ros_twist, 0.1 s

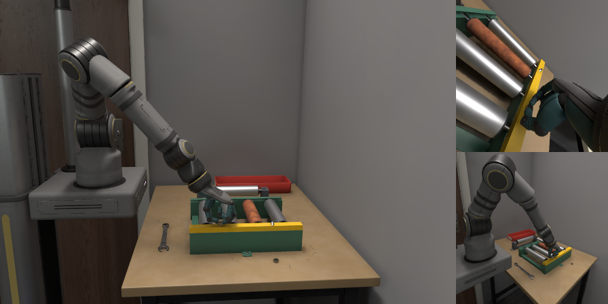R 409 -190 77, -1 0 -100, 99 -15 -1, 3, tips 16 28 90, 15 49 93, 5 38 53. Base. Camera 342 -1092 465, 9 97 -21, 100 -9 1

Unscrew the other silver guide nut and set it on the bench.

twist: {linear: {x: 0.001, y: 0.008, z: 0.006}, angular: {x: -0.03, y: -0.01, z: 2.08}}
gripper: {position: 0.000}
thumb: {thumb_x: 0.000, thumb_y: 0.000, thumb_z: 0.000}
index: {index_x: 0.000, index_y: 0.000, index_z: 0.000}
middle: {middle_x: 0.000, middle_y: 0.000, middle_z: 0.000}
cmd_vel: {linear: {x: 0.000, y: 0.000}, angular: {z: 0.00}}
